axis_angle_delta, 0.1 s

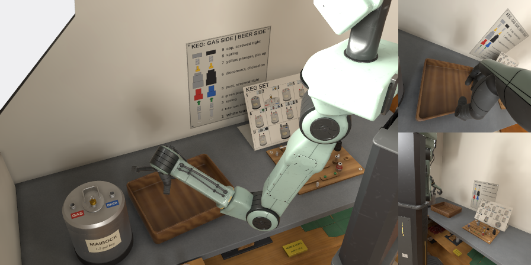R 547 101 1009, 0 1 -100, 56 -83 -1, 23, tips 22 26 129, 23 83 131, 8 53 90, -13 48 80. Base. Camera -234 819 2115, 51 -58 -64, -76 -64 -3

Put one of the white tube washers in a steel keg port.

position: -2.6 -4.5 -1.0; rotation: -0.32 0.02 -0.95 1.5; gripper: 1.4; thumb: 0.1 0.6 0.0; index: 0.1 -0.4 0.0; middle: 0.0 0.0 0.0; ring: 0.0 0.0 0.0
base: 0.0 0.0 0.0
